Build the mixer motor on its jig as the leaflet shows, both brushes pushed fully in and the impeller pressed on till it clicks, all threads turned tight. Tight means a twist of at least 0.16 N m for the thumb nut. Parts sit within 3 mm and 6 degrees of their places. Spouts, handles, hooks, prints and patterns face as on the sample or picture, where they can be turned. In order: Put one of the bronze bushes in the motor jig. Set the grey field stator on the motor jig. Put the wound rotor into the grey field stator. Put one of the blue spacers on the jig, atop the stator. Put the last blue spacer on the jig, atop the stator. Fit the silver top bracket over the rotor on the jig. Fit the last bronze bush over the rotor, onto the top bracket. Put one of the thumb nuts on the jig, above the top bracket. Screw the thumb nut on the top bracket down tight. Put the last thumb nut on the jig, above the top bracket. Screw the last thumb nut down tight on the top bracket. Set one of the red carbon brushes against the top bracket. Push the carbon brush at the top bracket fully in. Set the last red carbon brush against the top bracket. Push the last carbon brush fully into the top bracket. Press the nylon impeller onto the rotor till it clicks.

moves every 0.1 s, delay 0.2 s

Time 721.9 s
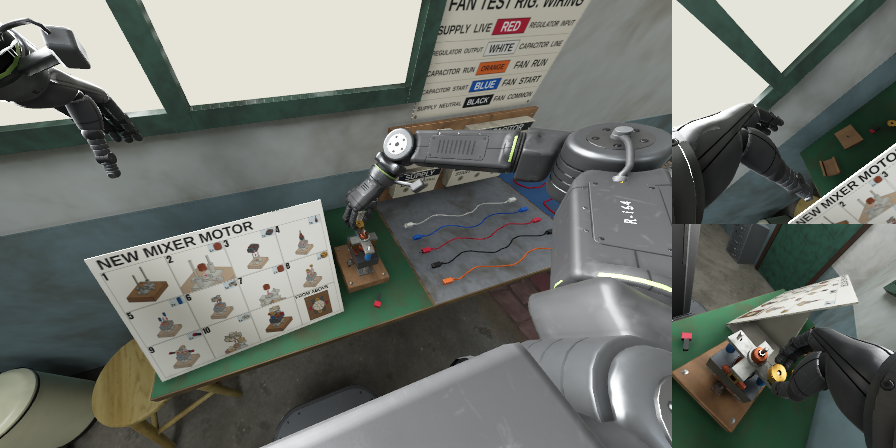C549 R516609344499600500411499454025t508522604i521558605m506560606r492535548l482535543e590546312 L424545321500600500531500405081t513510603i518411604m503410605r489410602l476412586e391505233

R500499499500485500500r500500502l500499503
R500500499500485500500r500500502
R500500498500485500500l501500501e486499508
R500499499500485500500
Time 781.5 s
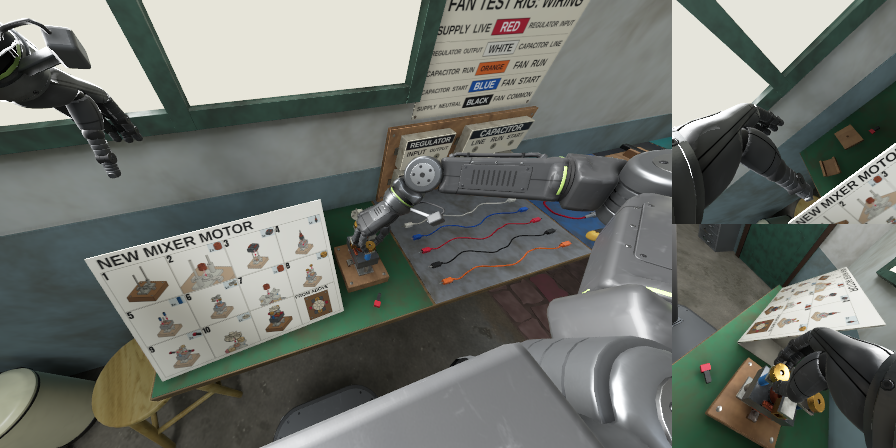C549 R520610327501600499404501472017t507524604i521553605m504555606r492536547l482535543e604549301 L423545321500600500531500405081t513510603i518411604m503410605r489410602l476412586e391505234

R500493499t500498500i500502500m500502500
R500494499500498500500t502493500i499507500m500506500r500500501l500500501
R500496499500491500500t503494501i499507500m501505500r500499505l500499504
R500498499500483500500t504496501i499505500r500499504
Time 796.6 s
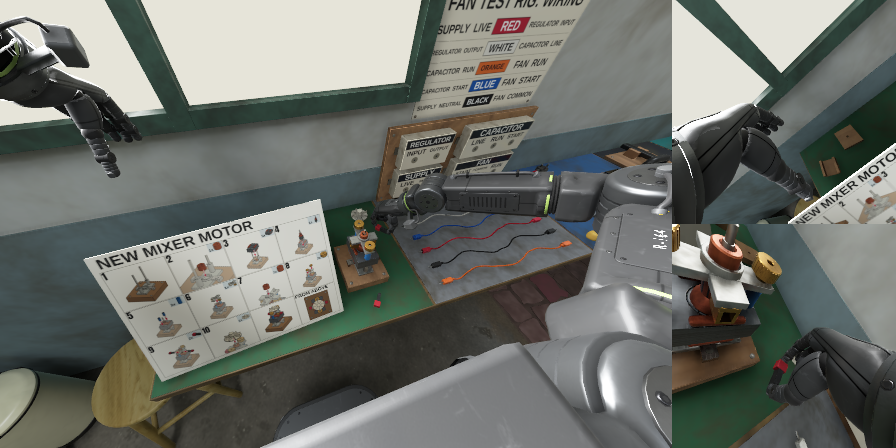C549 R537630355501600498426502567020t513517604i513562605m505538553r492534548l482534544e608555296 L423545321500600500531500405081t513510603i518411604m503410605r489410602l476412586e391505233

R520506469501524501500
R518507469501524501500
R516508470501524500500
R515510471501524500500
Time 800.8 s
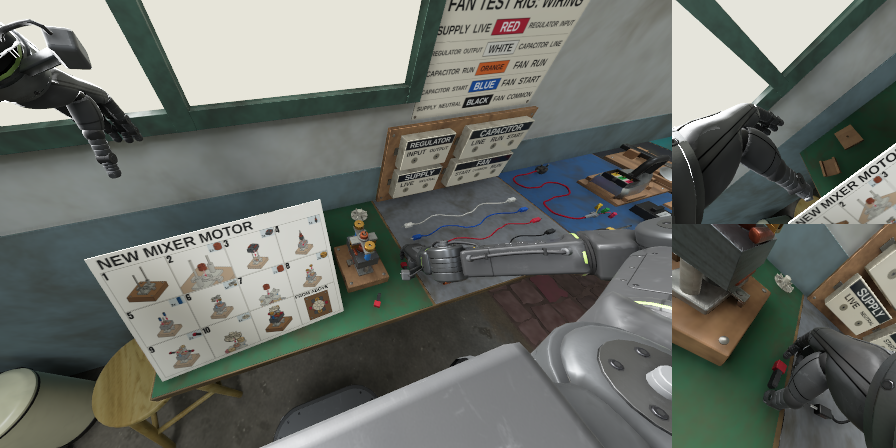C549 R551643333501600500485500599034t513509604i512573605m505537562r492534555l482533549e615561286 L423545321500600500531500405081t513510603i518411604m503410605r489410602l476412586e391505233

R497457515500482500500
R496455520500478500500
R494453524500476501500
R493451526501476501500
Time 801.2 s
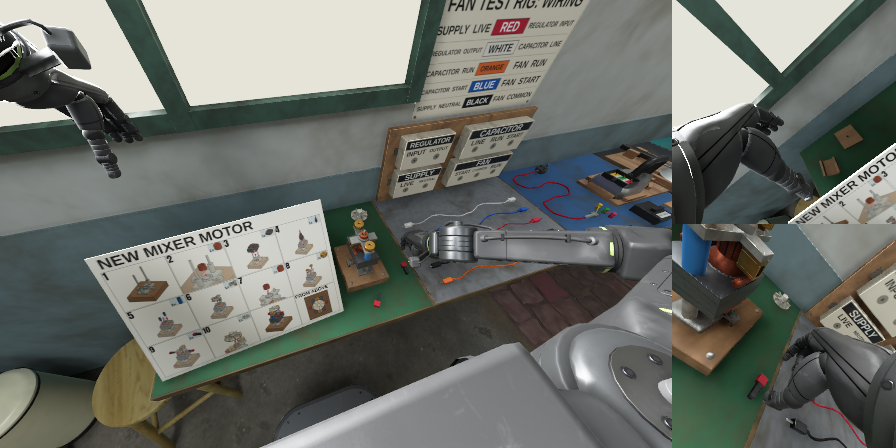C549 R551631338501600500469500595032t513509604i512570605m505537562r492534555l482533550e618558281 L423545321500600500531500405081t513510603i518411604m503410605r489410602l476412586e391505234

R492448526501475501500
R492447526501475500500
R491445526500475500500
R490445525500476500500
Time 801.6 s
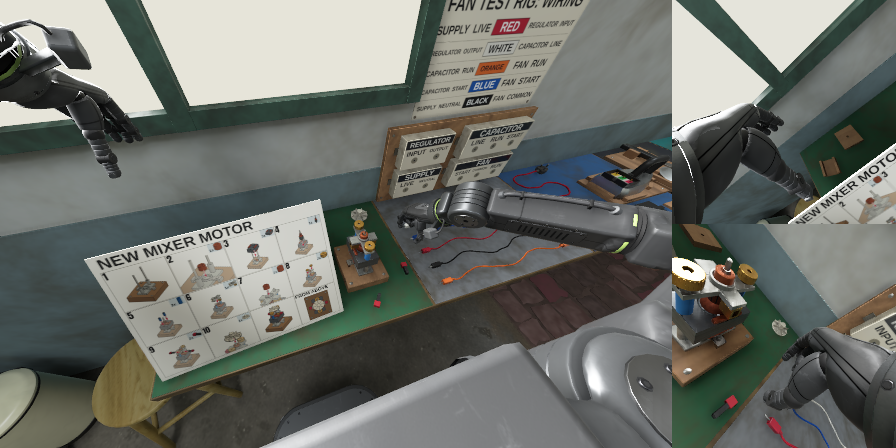C549 R548615346500600500444500583032t513509604i512570605m505537562r492534555l482533550e618556280 L423545321500600500531500405081t513510603i518411604m503410605r489410602l476412586e391505234

R489445523500477501500e488487522 Le501500501
R489452519500480501500
R491462514500485501500
R495475508500490500500
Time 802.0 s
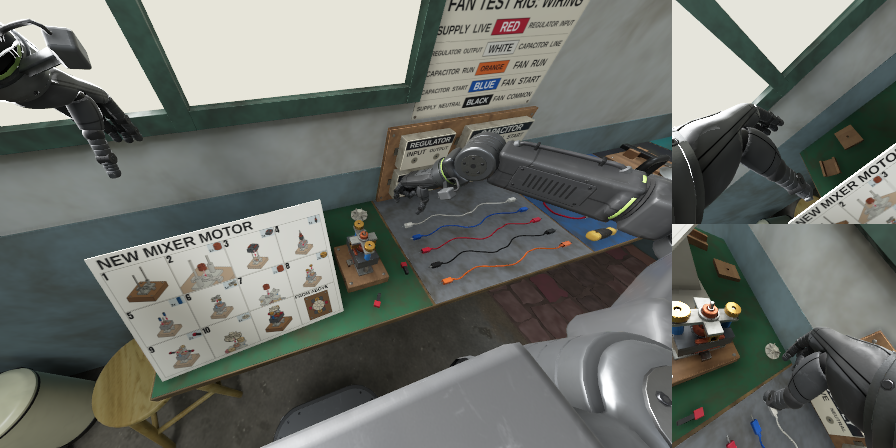C549 R545598355500600500425500566032t513509604i512570605m505537562r492534555l482533550e615552287 L423545321500600500531500405081t513510603i518411604m503410605r489410602l476412586e391505233

hold
hold
R499498499
hold
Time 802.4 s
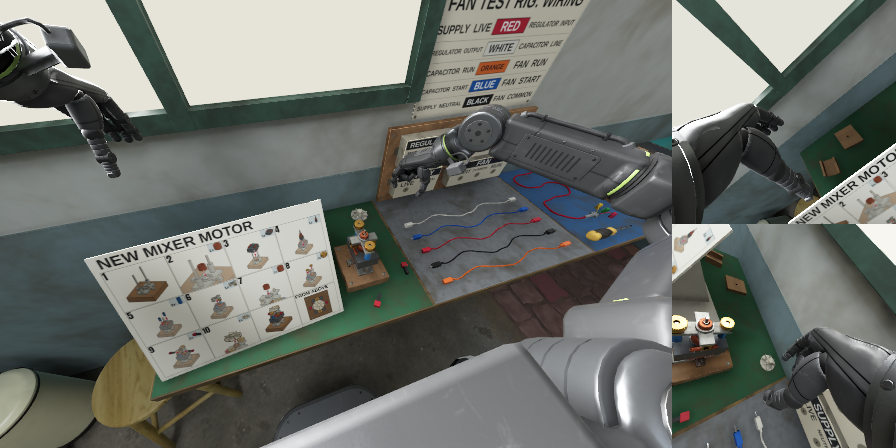C549 R544592357500600500420500559032t513509604i512570605m505537562r492534555l482533550e613551289 L423545321500600500531500405081t513510603i518411604m503410605r489410602l476412586e391505233

hold
hold
hold
R499500499
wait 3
B499499500
B494493500
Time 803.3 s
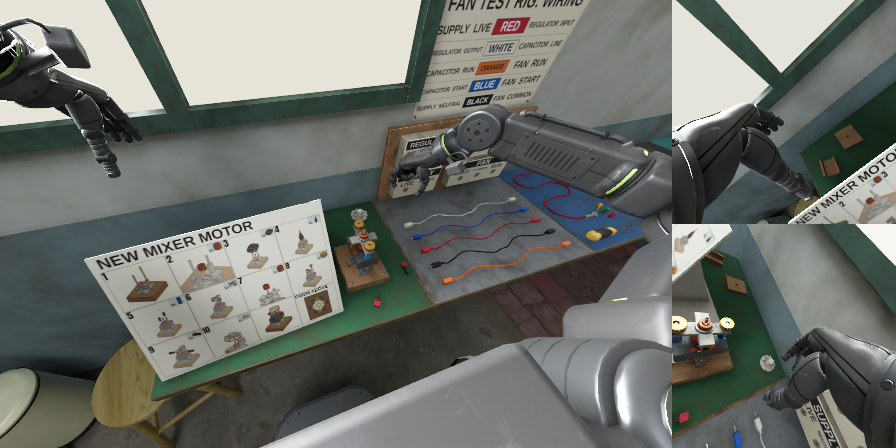C549 R544592357500600500419500559032t513509604i512570605m505537562r492534555l482533550e613550290 L423545321500600500531500405081t513510603i518411604m503410605r489410602l476412586e391505233

B486481500
B476469500
B470462500
B468459500
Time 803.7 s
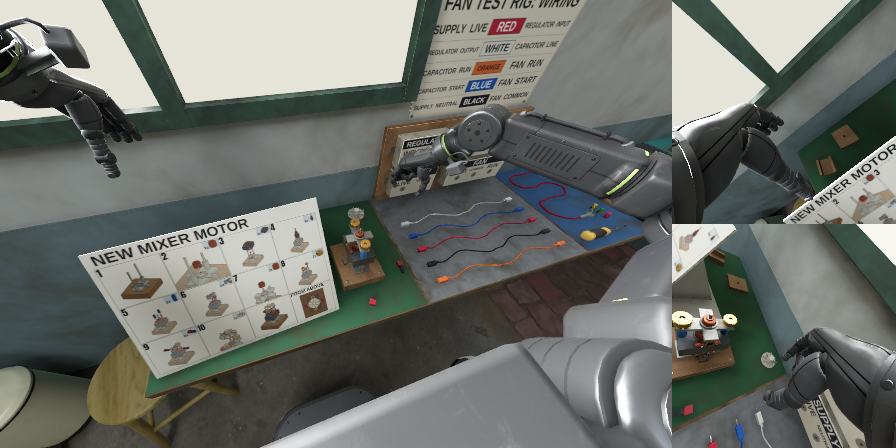C549 R545592356501600500420501559032t513509604i512570605m505537562r492534555l482533550e616550288 L424545321501600500531499405081t513510603i518411604m503410605r489410602l476412586e394505232

B470462500
R496500501 B476470500
B486482500
hold
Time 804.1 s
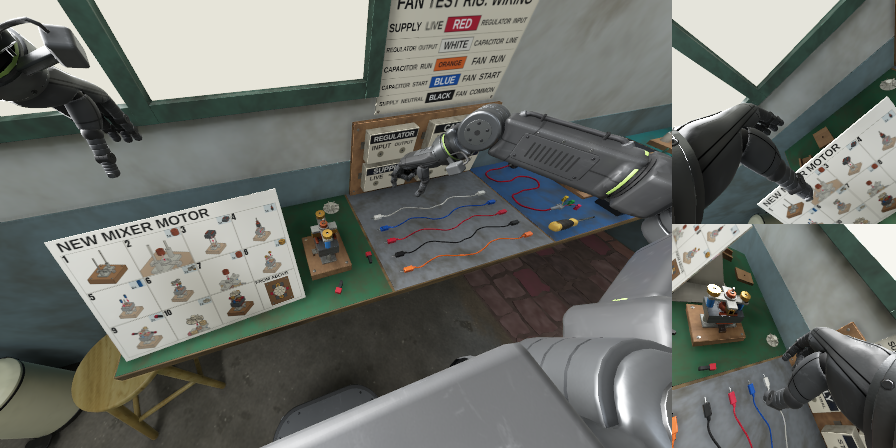C548 R543592357499600500419499559032t513509604i512570605m505537562r492534555l482533550e611551291 L423544321500600500531500405081t513510603i518411604m503410605r489410602l476412586e389505234

hold
hold
hold
hold
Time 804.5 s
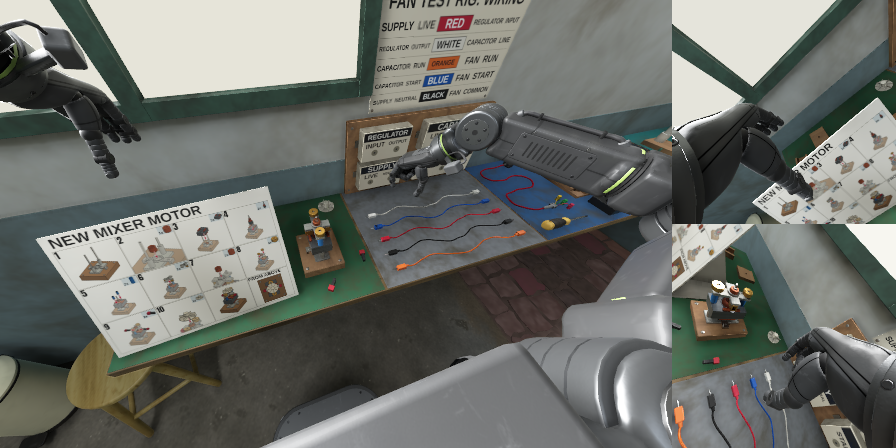C549 R543592357500600500419500559032t513509604i512570605m505537562r492534555l482533550e614550290 L423545321501600500531499405081t513510603i518411604m503410605r489410602l476412586e392505233

hold
hold
hold
hold
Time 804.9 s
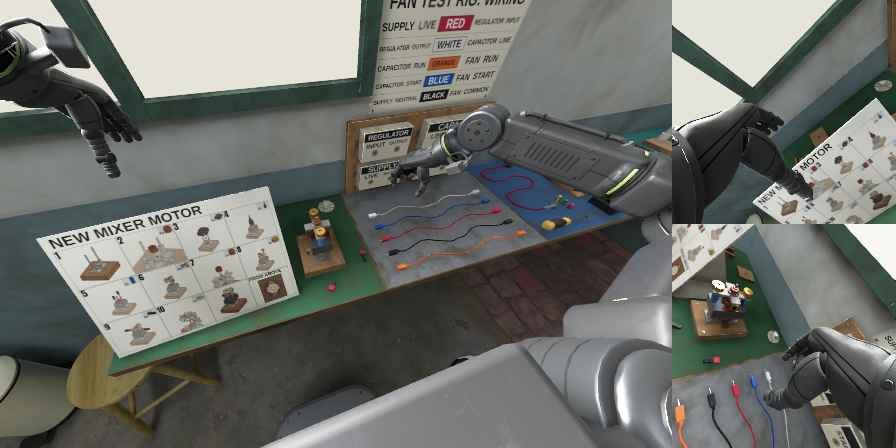C549 R543592357500600500420500559032t513509604i512570605m505537562r492534555l482533550e613551290 L423545321500600500531500405081t513510603i518411604m503410605r489410602l476412586e391505233

hold
hold
R498503497500498500500t500502500i500498500
R493509496500495500500t500508500i500493500
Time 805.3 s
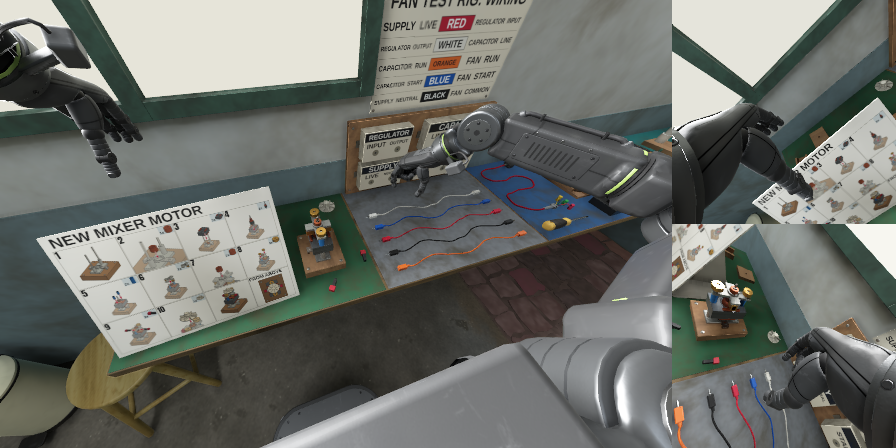C549 R544592357500600500420500559032t513509604i512570605m505537562r492534555l482533550e613550290 L424545321500600500531500405081t513510603i518411604m503410605r489410602l476412586e391505233

R486519494500489500500i500491500
R481528492500484500500t500505500i501495500
R478536490500481500500t500500501i500498500
R476539488500479500500t500503500i500496500
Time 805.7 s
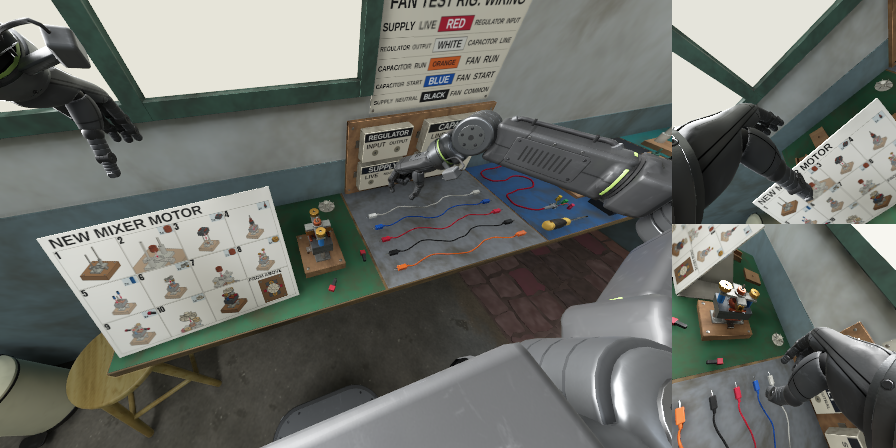C549 R540597356500600500414500551022t513516604i512563605m505537562r492534555l482533550e612551292 L423545321500600500531500405081t513510603i518411604m503410605r489410602l476412586e391505233

R475541487500478500500
R475541486500478500500t500502500i500499500
R476542486500478501500t500505499i500495499
R477542487500478501500t500501500i500499500e481511521
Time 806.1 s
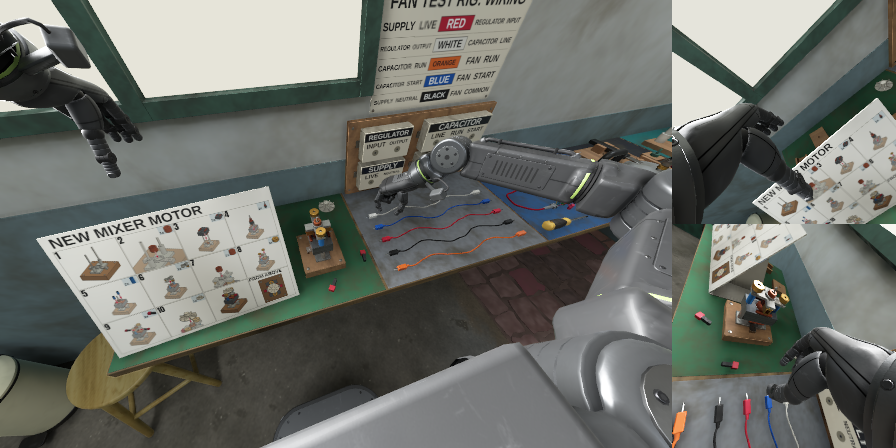C549 R532610352500600499404501529018t513518604i513560605m505537562r492534555l482533550e608554297 L423545321500600500531500405081t513510603i518411604m503410605r489410602l476412586e391505233

R478543487501478501500t500502500i500497500e479513521
R480543489501478500500t500506499i501493499m500500499r500500499l501500499e478514521
R483544490501478500500t500500501i500501500m500500501r499500500l501500500
R486542492500480500500t500499500i500502500m500500501
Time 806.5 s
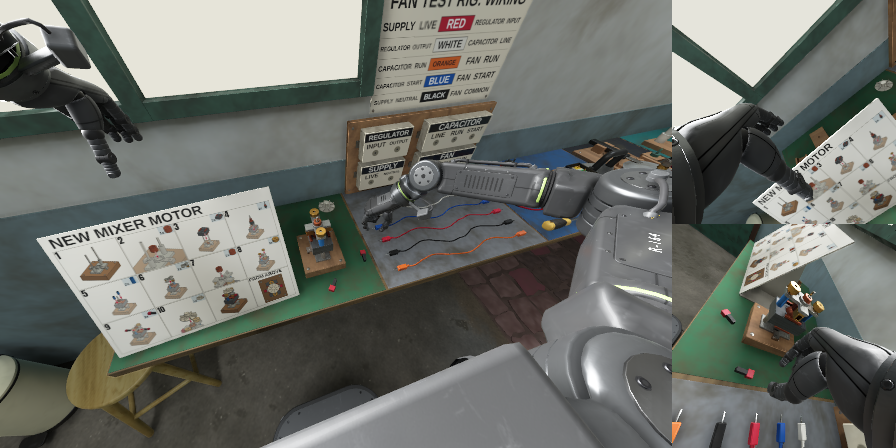C549 R525625348500600500400500504013t513521604i513556605m505537562r492534555l482533550e601558304 L424545321500600500531500405081t513510603i518411604m503410605r489410602l476412586e391505233

R491535494500485500500m500500501l500500501
R495525496t500499500
R498514498
R500506498
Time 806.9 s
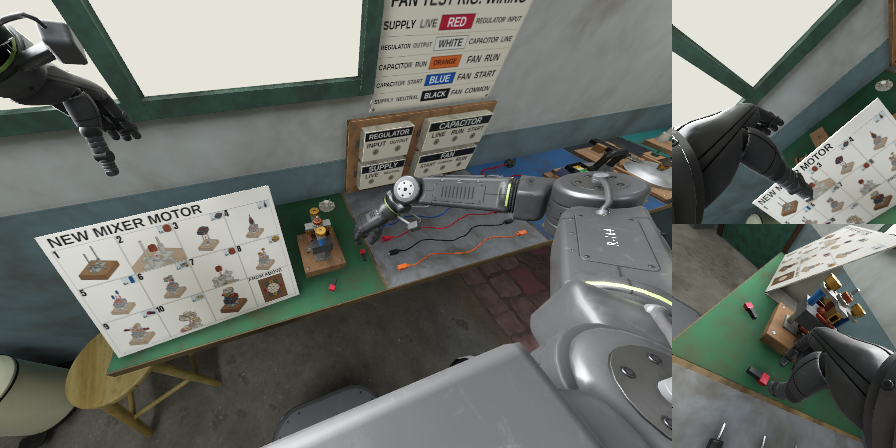C549 R522636347500600499401500485015t513520604i513558605m505537563r491534555l482533550e596563308 L424544321500600500531500405081t513510603i518411604m503410605r489410602l476412586e391505233

hold
hold
hold
hold
hold
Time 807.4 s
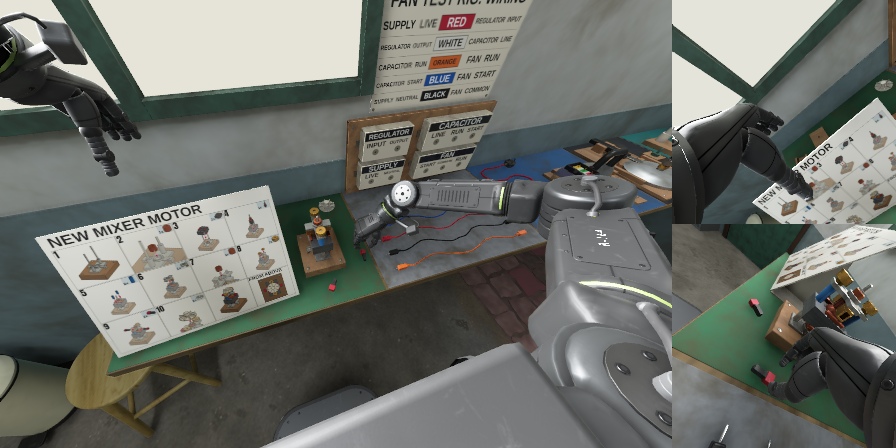C549 R522638347500600500401500485015t513520604i513558605m505537563r491534555l482533550e595564309 L424544321500600500531500405081t513510603i518411604m503410605r489410602l476412586e391505233

R500499500
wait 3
R499504500500499500500
R499509500
R498515500
R499518500501499500500t500503500i500498500
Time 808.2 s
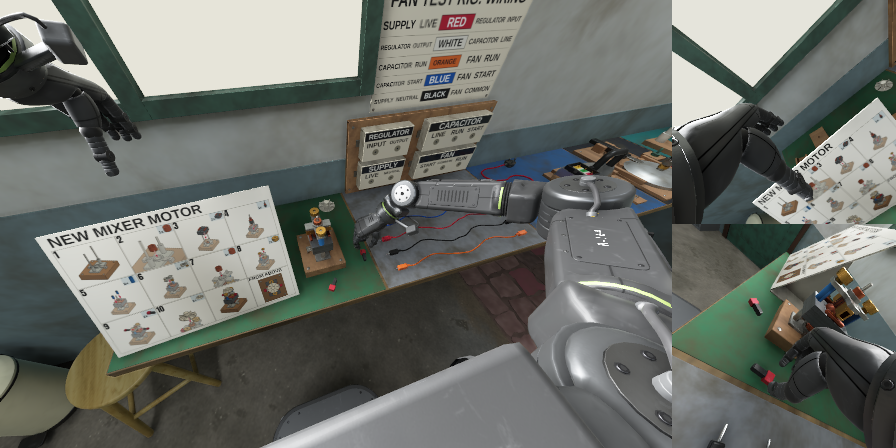C549 R521639347500600500401500484015t513520604i513558605m505537563r491534555l482533550e594565309 L424544321500600500531500405081t513510603i518411604m503410605r489410602l476412586e391505233

R499516500t500505500i500496500
R500512499t500505500
R500507499t500504500i500496500
Rt500504500i500496500
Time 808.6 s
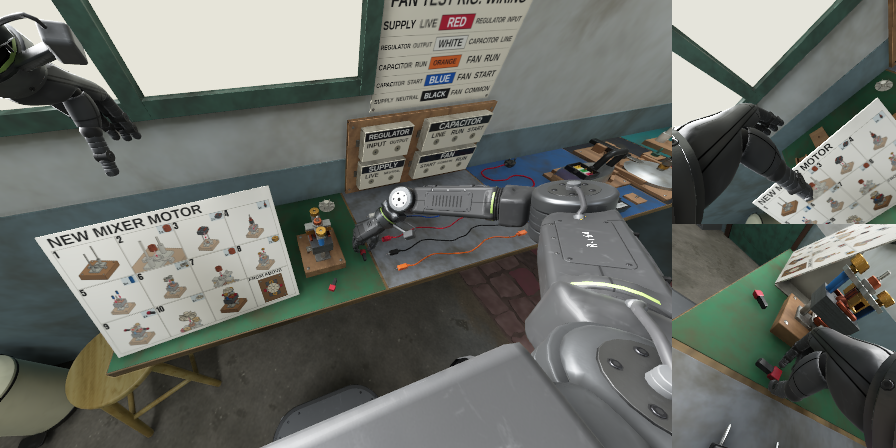C549 R521644347500600500401500483009t513524604i513555605m505537563r491534555l482533550e593567310 L424544321500600500531500405081t513510603i518411604m503410605r489410602l476412586e391505233

Rt500504500i500496500
Rt500502500
Rt500504499i500496499m500500499l500500499
Rt501508497i501491497m500500497r500500498l500500498
Rt501511496i502489496
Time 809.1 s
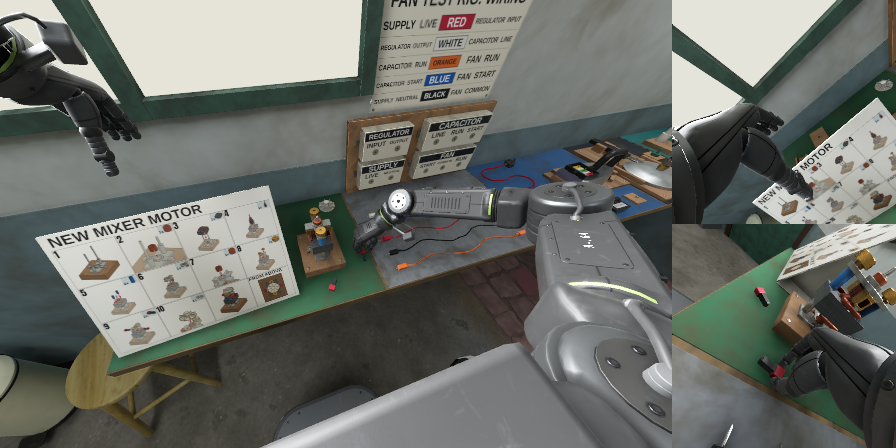C549 R521645347500600500401500483006t513526605i513553606m505537563r491534555l482533550e593568310 L424544321500600500531500405081t513510603i518411604m503410605r489410602l476412586e391505233

Rm500500497r500500497l501500498
Rt501511496i502489496m500500497l501501498
Rt501511497r500500498
Rm500500497r500500498l500500498
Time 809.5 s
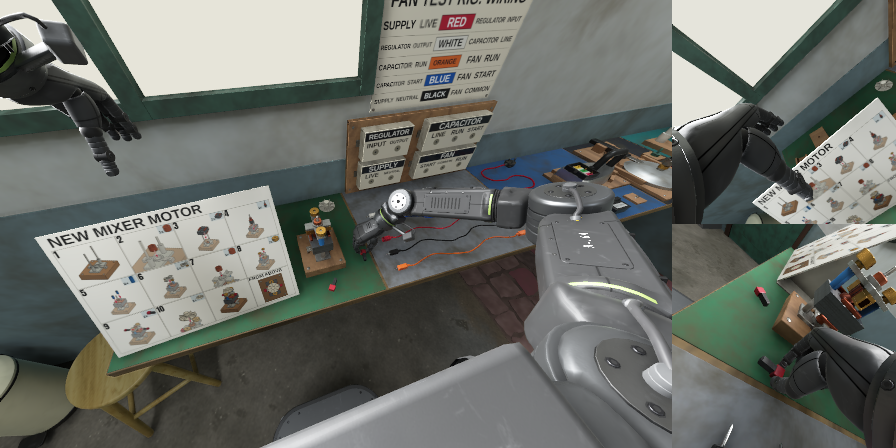C549 R521645347500600500401500483004t513528604i513552605m505537559r491534553l482533548e593568310 L424544321500600500531500405081t513510603i518411604m503410605r489410602l476412586e391505233

hold
R500496499500501500500m500500497r500500498l500500498
R500491499500503500500
R499485499500507500500m500500498r500501498l500501498e505489498
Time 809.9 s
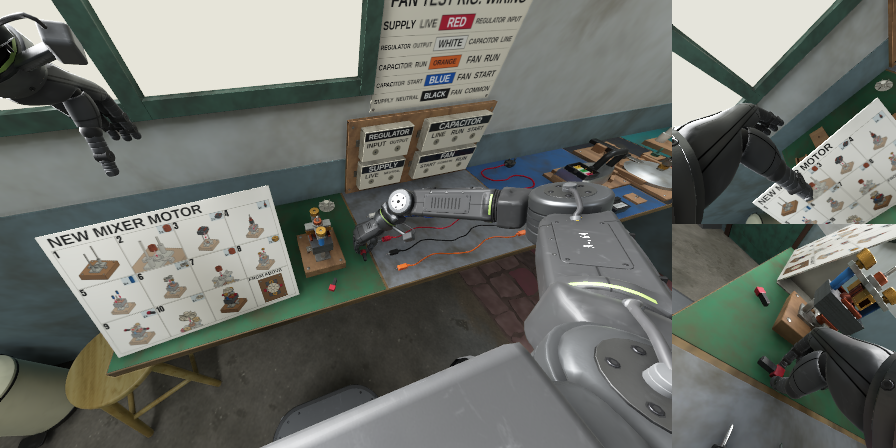C549 R521645347500600500401500484004t513528604i513551605m505537556r491533551l482534545e593568310 L424544321500600500531500405081t513510603i518411604m503410605r489410602l476412586e391505233

R499481499500514500500e508486496
R499479500500520500500e510483495
R498479500500523500500m500501499r500501499l500501499e512483493
R498479500500524501500e509483495
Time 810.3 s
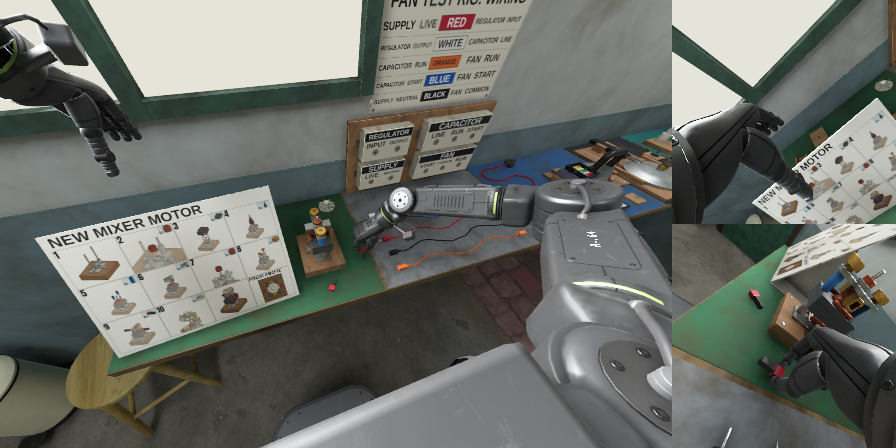C549 R521642347500600500400500493004t513528604i513551605m505537554r491534549l482535544e595564308 L424545321500600500531500405081t513510603i518411604m503410605r489410602l476412586e391505233

R497479500500524501500
R496479500500524501500
R495479500500524501500r500501499
R494478500500524501500
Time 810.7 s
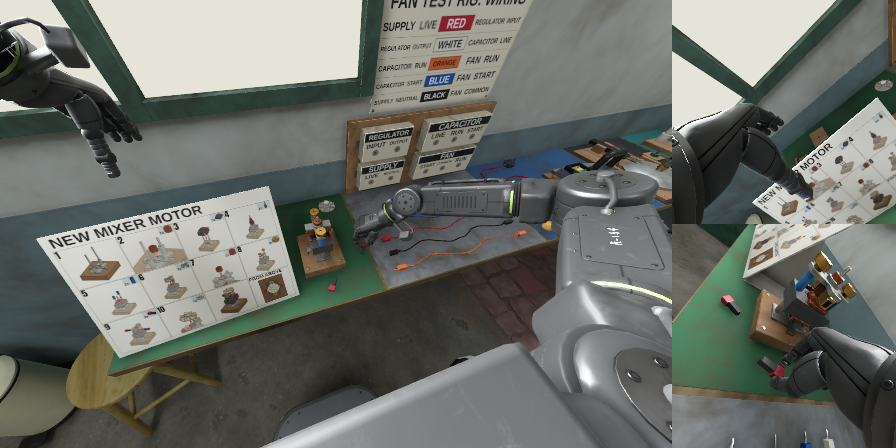C549 R520635348500600500402500520005t513528604i513551605m505538553r492535548l481535543e598559307 L424545321500600500531500405081t513510603i518411604m503410605r489410602l476412586e391505233

R494478500500525500500
R493477501500525500500
R492477502500525500500
R491476502500525501500
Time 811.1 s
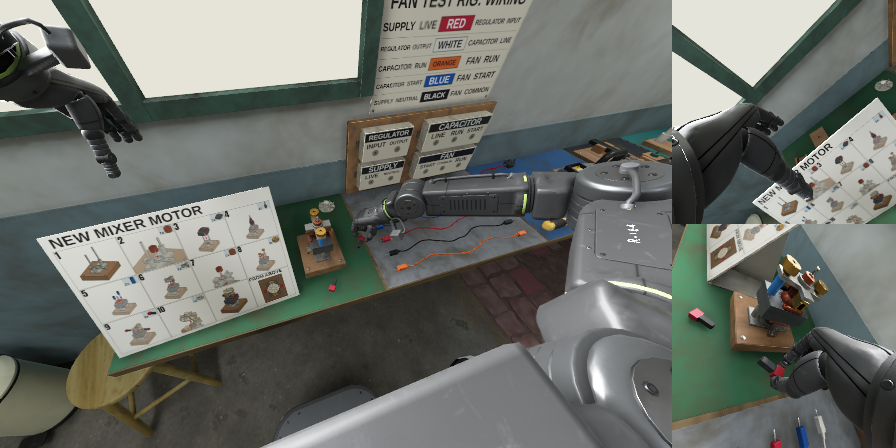C549 R519628348500600500411500546005t513528604i513551605m505538553r492536547l481535543e600555305 L424545321500600500531500405081t513510603i518411604m503410605r489410602l476412586e391505233

R490476502500525501500
R489476502501525500500e492494507
R489476502501525500500e488493510
R488476503501525500500e485491512
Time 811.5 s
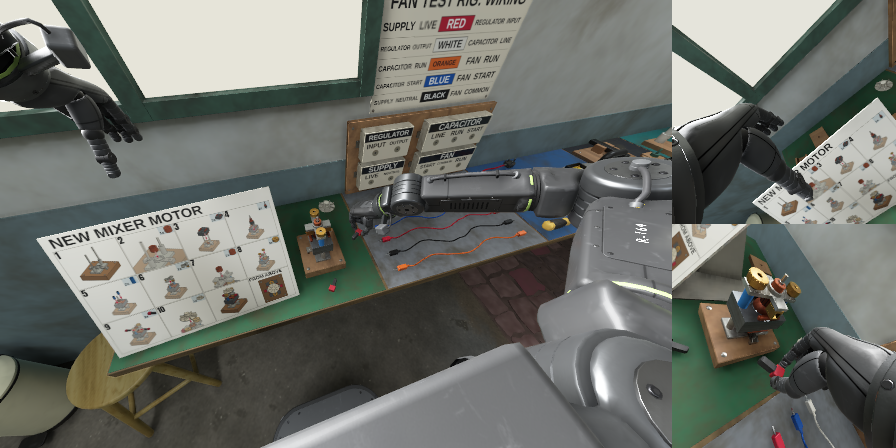C549 R516621349500600500427500569005t513528604i513551605m505538553r492536547l481535543e599554306 L424545321500600500531500405081t513510603i518411604m503410605r489410602l476412586e391505233

R485476503501525501500
R482478504500525500500
R479482504500524500500
R480492503500521500500
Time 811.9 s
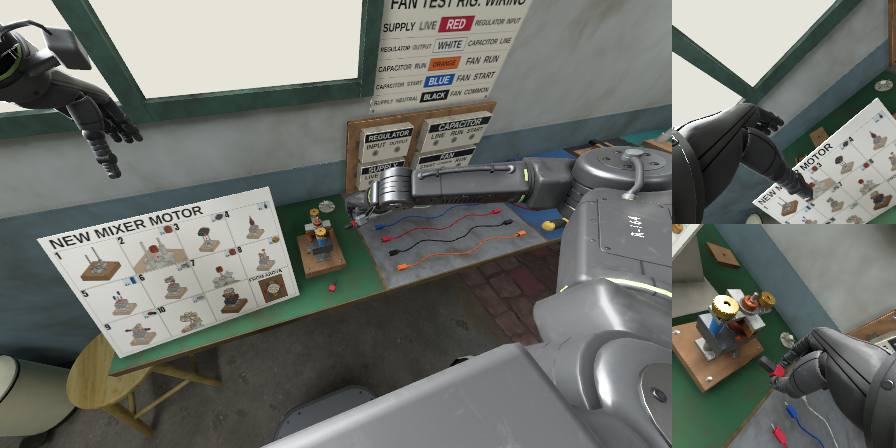C549 R512614350500600501449499586005t513528604i513551605m505538553r492536547l481535543e594552310 L424545321500600500531500405081t513510603i518411604m503410605r489410602l476412586e391505233

R485506502500516500500
R491516500500511500500
R496520500
R499517499
